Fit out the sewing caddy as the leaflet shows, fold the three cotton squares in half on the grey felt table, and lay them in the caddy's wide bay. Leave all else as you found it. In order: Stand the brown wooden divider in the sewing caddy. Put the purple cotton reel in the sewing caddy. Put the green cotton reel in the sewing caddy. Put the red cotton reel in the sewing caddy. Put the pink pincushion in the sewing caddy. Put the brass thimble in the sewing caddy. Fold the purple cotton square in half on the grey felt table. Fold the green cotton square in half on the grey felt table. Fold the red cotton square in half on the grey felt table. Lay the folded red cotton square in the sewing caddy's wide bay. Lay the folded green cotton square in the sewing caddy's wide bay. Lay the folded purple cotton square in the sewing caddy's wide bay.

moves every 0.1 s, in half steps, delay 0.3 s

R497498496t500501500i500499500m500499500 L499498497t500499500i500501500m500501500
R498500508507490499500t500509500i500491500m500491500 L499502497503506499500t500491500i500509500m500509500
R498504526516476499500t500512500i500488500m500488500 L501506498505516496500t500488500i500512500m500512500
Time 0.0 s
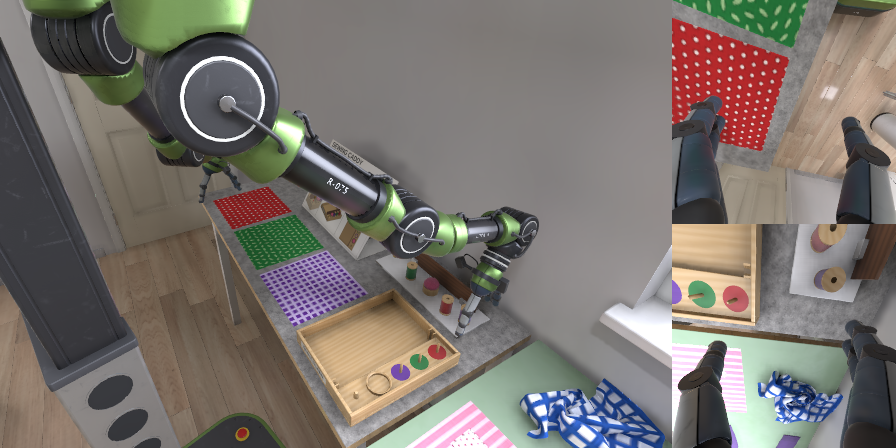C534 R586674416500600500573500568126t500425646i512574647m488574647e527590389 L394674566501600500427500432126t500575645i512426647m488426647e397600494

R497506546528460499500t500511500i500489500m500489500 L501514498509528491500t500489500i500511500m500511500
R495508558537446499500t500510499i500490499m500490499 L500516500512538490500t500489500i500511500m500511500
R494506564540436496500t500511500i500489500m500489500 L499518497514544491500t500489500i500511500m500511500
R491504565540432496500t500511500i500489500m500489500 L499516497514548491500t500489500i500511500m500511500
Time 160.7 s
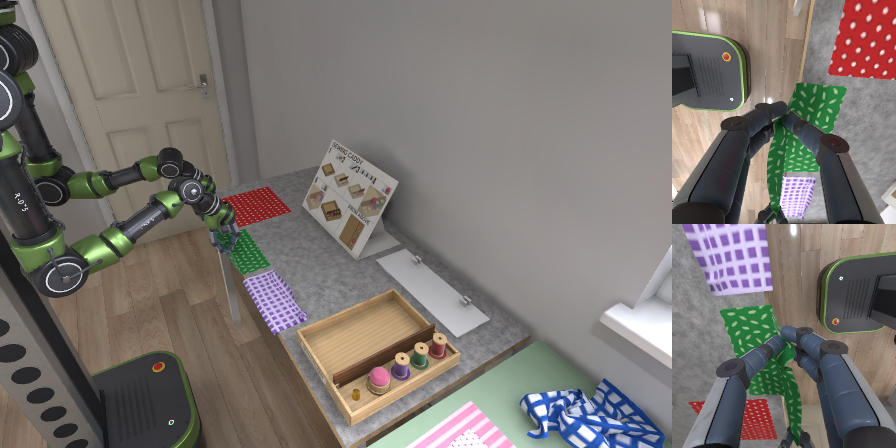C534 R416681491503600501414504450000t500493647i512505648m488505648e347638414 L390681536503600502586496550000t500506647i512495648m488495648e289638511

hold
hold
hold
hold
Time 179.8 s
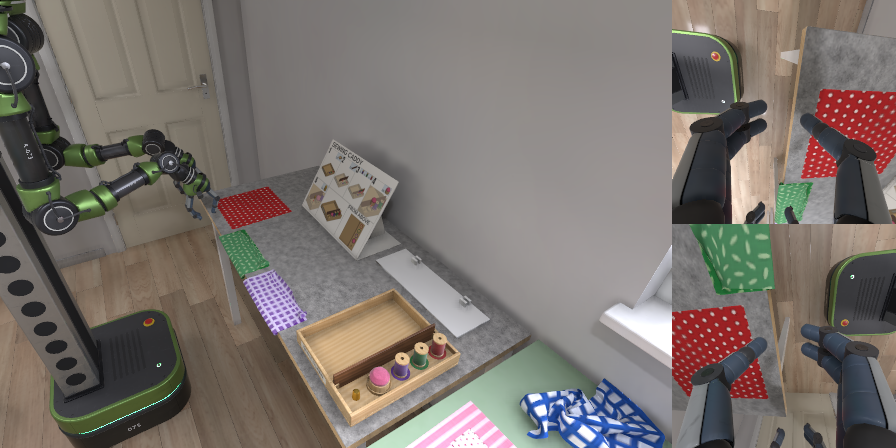C534 R382687551509599505414510450037t500473646i512527647m488526647e310638471 L356687596509599505586490549036t500527646i512473647m488474647e251637570

R556522531513500480500 L555522529513500480500
R576528540516500474500 L574528536516500474500
R589534546518500469500 L587532541518500469500
R594534549519500467500 L591534543519500467500
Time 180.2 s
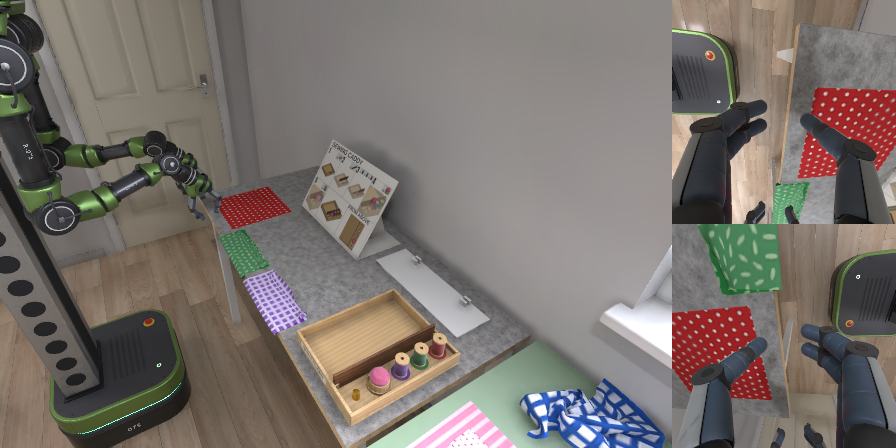C534 R385688553512599507414514450037t500472646i512527647m488526647e310638471 L359688597512599507586486549036t500527646i512473647m488474647e252637570

R585534544518500469500 L585534540518502469500
R571532537517500473500 L571532532516502474500
R549532528512500481500 L549532523510502480500
R527534517508500488500 L529532513506500488500
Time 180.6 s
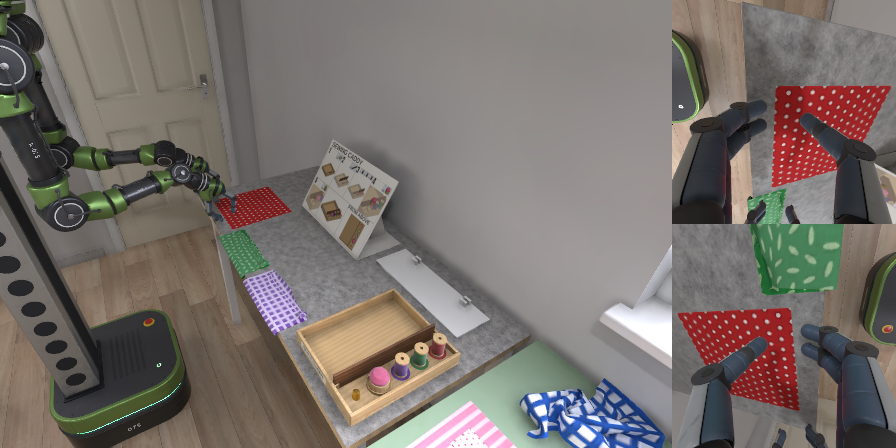C534 R400693560528595516418532453037t500472646i512527647m488526647e314638476 L373694604528595516582468548036t500527646i512473647m488474647e258638571

R513532509 L512534504
R504532502502500496500 L504530500
R500522500 L501522498
R496512498 L496512498
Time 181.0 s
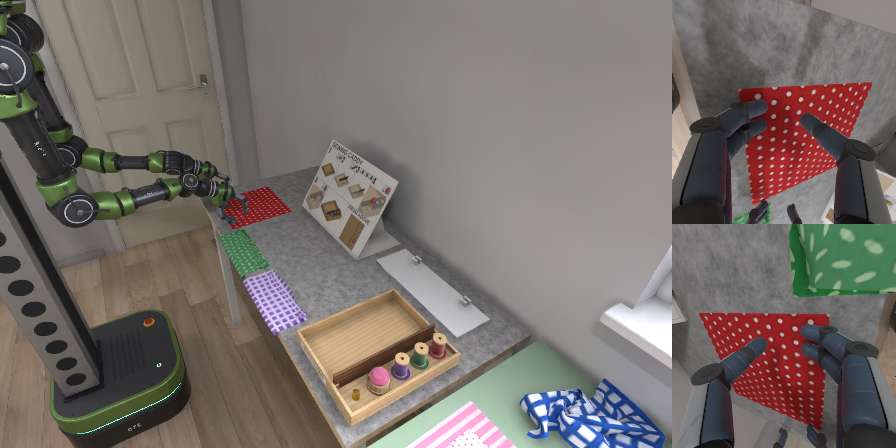C534 R408699565537590522421543455037t500473646i512527647m488526647e318638481 L382699608537590521578457545036t500527646i512473647m488474647e264638572

R488504494 L488504494
R480502487 L479504489
R469502482 L470502484i500498500
R464500479 L464502482m500497501
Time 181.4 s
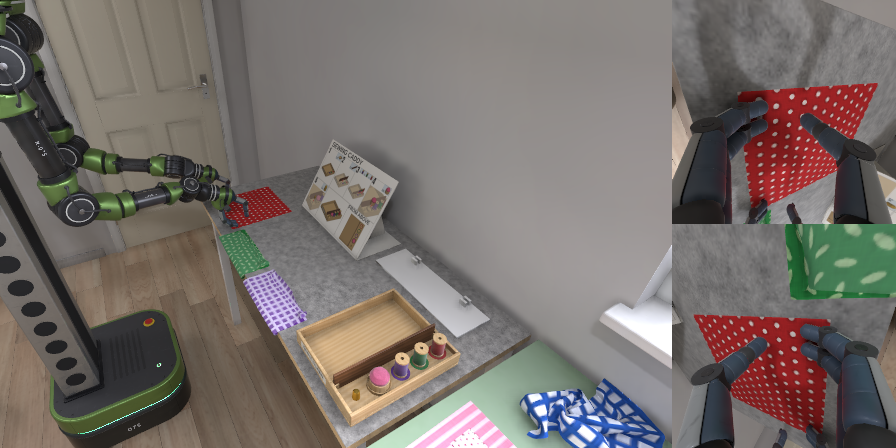C534 R408702565538590522422544455036t500473646i512525646m488526646e319637482 L382702608538590522578456545035t500527646i512475647m488475646e265637573

R460500477i500503501m500503501 L461500480i500496501m500496501
R460500477 L461500480i500496501
R461500475i500504501 L464500479i500496501m500495501
R463502476m500504501 L464502479i500496501m500495501
